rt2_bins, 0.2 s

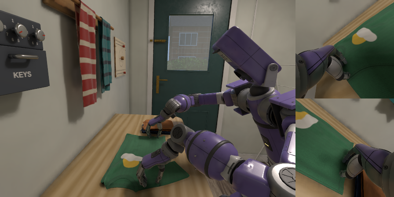R 569 -179 19, 2 0 -100, 100 0 2, 30, tips 15 25 124, 21 69 126, 4 70 125, -12 70 122. L 566 191 18, 1 0 -100, -100 -1 -1, 30, tips 15 -25 124, 21 -69 125, 4 -69 125, -13 -70 122. Base. Camera 549 709 449, 7 -97 -21, -100 -7 2

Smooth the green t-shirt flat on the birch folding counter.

0 128 128 126 128 128 128 176 128 128 128 128 128 128 128 128 128 128 128 128 128 128 126 128 128 128 176 128 128 128 128 128 128 128 128 128 128 128 128 128 128 128
